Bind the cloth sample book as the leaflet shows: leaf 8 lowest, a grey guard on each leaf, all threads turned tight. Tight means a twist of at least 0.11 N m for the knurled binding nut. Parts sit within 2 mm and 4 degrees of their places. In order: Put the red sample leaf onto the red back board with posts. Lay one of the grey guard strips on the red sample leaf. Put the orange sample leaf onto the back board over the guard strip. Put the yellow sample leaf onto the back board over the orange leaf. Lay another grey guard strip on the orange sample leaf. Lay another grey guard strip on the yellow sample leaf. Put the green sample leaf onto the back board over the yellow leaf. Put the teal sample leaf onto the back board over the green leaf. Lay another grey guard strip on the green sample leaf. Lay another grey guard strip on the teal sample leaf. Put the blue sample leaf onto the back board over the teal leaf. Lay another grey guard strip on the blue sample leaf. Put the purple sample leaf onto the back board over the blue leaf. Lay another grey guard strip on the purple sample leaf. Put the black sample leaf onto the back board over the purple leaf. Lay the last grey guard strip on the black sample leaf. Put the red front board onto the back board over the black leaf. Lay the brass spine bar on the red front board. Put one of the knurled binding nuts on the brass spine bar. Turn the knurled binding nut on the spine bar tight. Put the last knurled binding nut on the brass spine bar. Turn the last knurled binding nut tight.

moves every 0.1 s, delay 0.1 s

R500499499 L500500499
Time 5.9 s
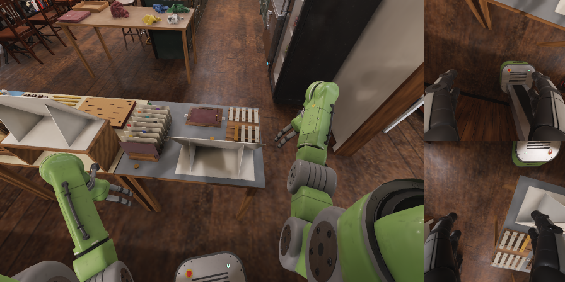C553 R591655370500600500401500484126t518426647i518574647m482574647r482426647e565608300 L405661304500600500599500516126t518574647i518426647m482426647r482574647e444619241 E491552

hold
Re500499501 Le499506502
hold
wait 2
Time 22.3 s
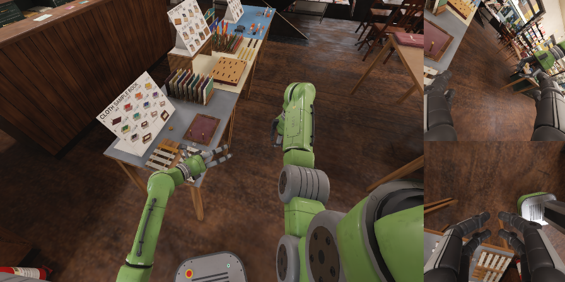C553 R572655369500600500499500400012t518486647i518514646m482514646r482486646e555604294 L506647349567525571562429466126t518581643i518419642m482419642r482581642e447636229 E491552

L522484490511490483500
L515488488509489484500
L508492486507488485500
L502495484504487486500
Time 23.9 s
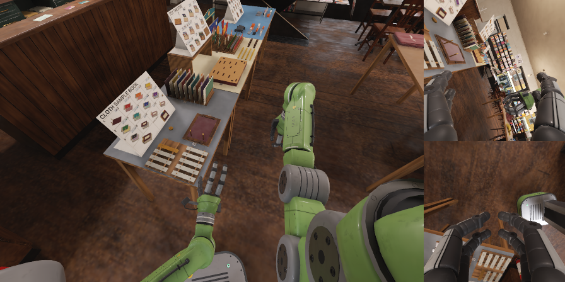C553 R572655369500600500499500400012t518486647i518514646m482514646r482486646e556604294 L498653327510495599535407491126t518581643i518419642m482419642r482581642e429640222 E491552

L489511489497494499500
L491508491497495499500
L494505493
L496503496499498500500
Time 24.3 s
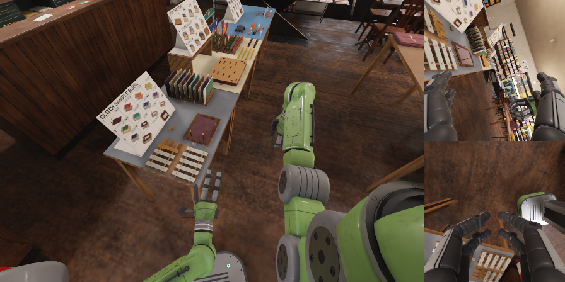C553 R572655369500600500499500400012t518486647i518514646m482514646r482486646e556604294 L494658323503499600534406499126t518581643i518419642m482419642r482581642e427640223 E491552

hold
hold
hold
hold
B501497503
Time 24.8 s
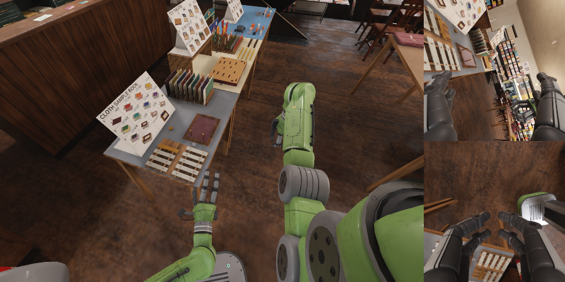C553 R572655369500600500499500400012t518486647i518514646m482514646r482486646e555604294 L493658322501500600535406499126t518581643i518419642m482419642r482581642e427640223 E491552

B503493507
B506487511
B509482515
B511477520
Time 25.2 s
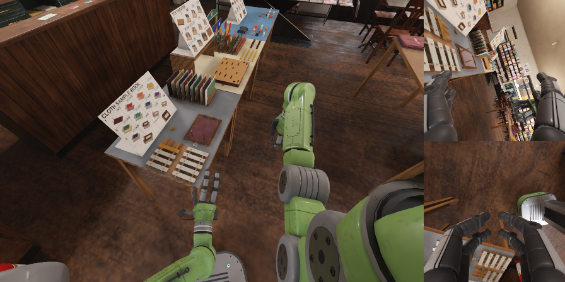C552 R572654369500600500498500400012t518486647i518514646m482514646r482486646e557604295 L493658323502500600534406499126t518581643i518419642m482419642r482581642e428640224 E491552

B513473524
B515469528
B517465531
B519460535
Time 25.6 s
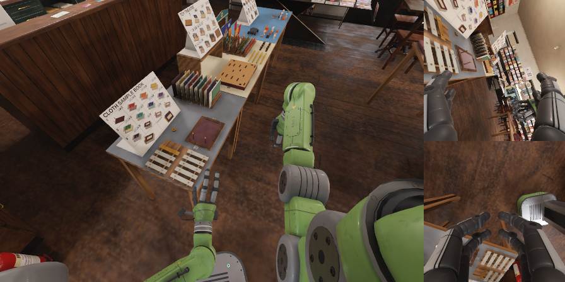C552 R572655369500600500499500400012t518486647i518514646m482514646r482486646e556604295 L493658323502500600534406499126t518581643i518419642m482419642r482581642e427640223 E491552

B522456539
B524453543
B526450546
B527446548
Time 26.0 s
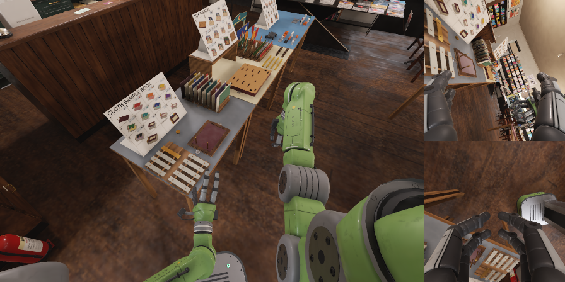C552 R572655369500600500499500400012t518486647i518514646m482514646r482486646e556604295 L493658323502500600535406499126t518581643i518419642m482419642r482581642e427640223 E491552

B529443551
B530441553
B531439556
B532437557
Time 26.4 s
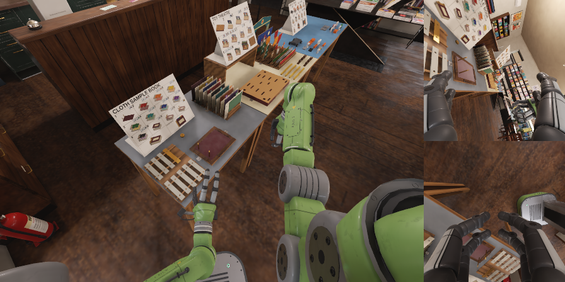C552 R572655369500600500499500400012t518486647i518514646m482514646r482486646e556604295 L493658323502500600535406499126t518581643i518419642m482419642r482581642e427640223 E491552

B533435559
B534434560
B535433561
B536432561
